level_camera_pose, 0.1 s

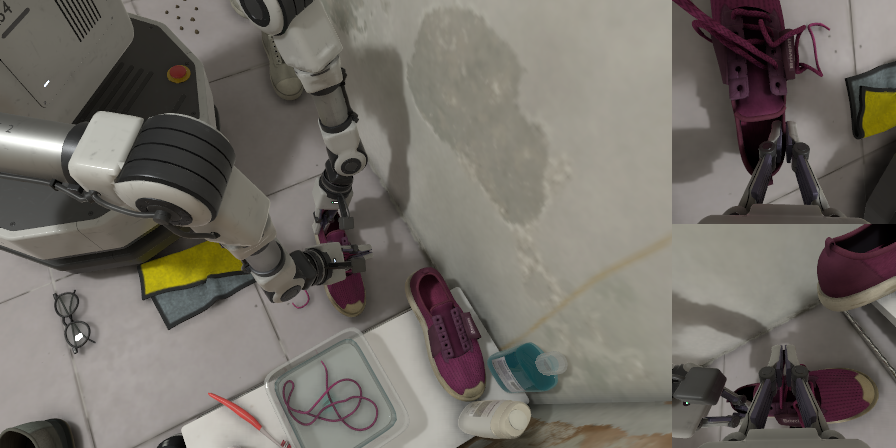R 100 806 293, 72 55 41, 20 41 -89, 3. L 12 883 381, -21 93 -30, -95 -26 -16, 4. Camera 947, 5 91 40, 100 -5 0
R525702323572555541520541411003 L503721345479593470405474484004

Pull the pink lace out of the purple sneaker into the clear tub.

R525701323572555542520541411020 L503721345479593470405473484000
